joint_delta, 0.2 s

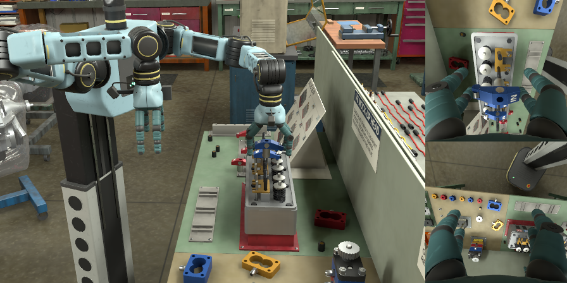R joints 1 111 16 133 -63 88 109, 330 -291 399, 0 0 -100, -44 90 0, 112, tips 19 -66 131, 19 66 131, -19 66 131, -19 -66 131. L joints 83 7 -81 67 -100 94 -101, 527 -2 279, 0 1 -100, -94 -34 0, 90, tips 19 53 131, 19 -53 131, -19 -44 131, -19 45 131. Torso joints 846. Base. Camera 896 -1171 831, -39 83 -40, 91 41 -2

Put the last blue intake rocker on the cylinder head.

R501499500500500500500500t500500500i500500500m500500500r500500500 L498502501503501498500501t500500500i500501500m500516499r500484499 B500500500
